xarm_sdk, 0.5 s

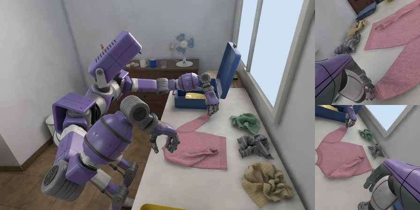R 461 -261 223, -7 -5 -100, 76 64 -9, 31, tips 15 24 125, 21 70 125, 4 70 125, -12 70 121. L 655 289 44, 0 1 -100, -51 86 1, 0, tips 16 -38 125, 22 -52 126, 3 -48 126, -13 -47 121. Base. Camera 589 -750 690, -23 84 -49, 97 22 -7
right.set_servo_cartesian([461.4, -261.2, 223.0, -174.9, -0.4, 130.1])
right.set_gripper_position(274)
right.move_thumb(15.4, 23.8, 124.7)
right.move_index(20.9, 69.6, 124.9)
right.move_middle(4.0, 69.8, 124.8)
right.move_ring(-12.3, 69.7, 121.4)
left.set_servo_cartesian([655.2, 288.5, 44.5, 179.4, 0.2, -149.4])
left.set_gripper_position(0)
left.move_thumb(15.7, -38.1, 125.1)
left.move_index(21.6, -52.2, 126.1)
left.move_middle(2.9, -47.8, 125.7)
left.move_ring(-12.8, -47.2, 121.2)
base.move(0.0, 0.0, 0.0)

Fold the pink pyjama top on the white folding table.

right.set_servo_cartesian([461.7, -261.0, 223.1, -174.8, -0.3, 130.1])
right.set_gripper_position(277)
right.move_thumb(15.3, 23.7, 124.5)
right.move_index(20.9, 69.7, 124.9)
right.move_middle(4.3, 70.0, 124.8)
right.move_ring(-12.2, 69.4, 121.3)
left.set_servo_cartesian([655.4, 235.2, 103.6, 177.9, 0.2, -154.3])
left.move_thumb(19.9, -77.1, 104.5)
left.move_index(18.5, -28.3, 114.0)
left.move_middle(5.5, -35.6, 118.5)
left.move_ring(-12.8, -47.5, 121.6)
base.move(-0.1, 0.0, 0.0)
